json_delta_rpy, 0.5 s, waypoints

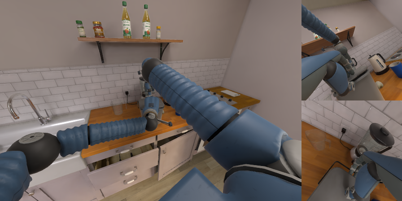R 848 -538 223, -35 13 -93, 86 -34 -37, 53, tips 27 29 198, 41 109 198, 10 107 196, -18 65 107. L 679 -476 218, 59 -40 -70, -58 39 -71, 29, tips 21 -54 195, 37 -109 200, 7 -110 199, -22 -111 194. Camera 101 -58 674, 73 -49 -48, -55 -83 0

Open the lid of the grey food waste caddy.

{"right": {"position": {"x": 3.3, "y": -4.1, "z": 34.4}, "rotation": {"roll": 0.1, "pitch": 0.2, "yaw": 0.4}, "grip": 0.41, "thumb": {"thumb_x": 0.1, "thumb_y": 0.5, "thumb_z": -0.1}, "index": {"index_x": 0.6, "index_y": 10.0, "index_z": 2.0}, "middle": {"middle_x": 1.0, "middle_y": 10.7, "middle_z": 2.7}, "ring": {"ring_x": 0.0, "ring_y": 0.0, "ring_z": 0.3}}, "left": {"position": {"x": -32.3, "y": 34.4, "z": 20.7}, "rotation": {"roll": 1.2, "pitch": 0.9, "yaw": 0.0}, "grip": 0.25, "thumb": {"thumb_x": 5.4, "thumb_y": 10.2, "thumb_z": 2.4}, "index": {"index_x": 0.0, "index_y": 0.0, "index_z": 0.1}, "middle": {"middle_x": 0.0, "middle_y": 0.8, "middle_z": -0.1}, "ring": {"ring_x": 0.0, "ring_y": -0.9, "ring_z": 0.0}}}
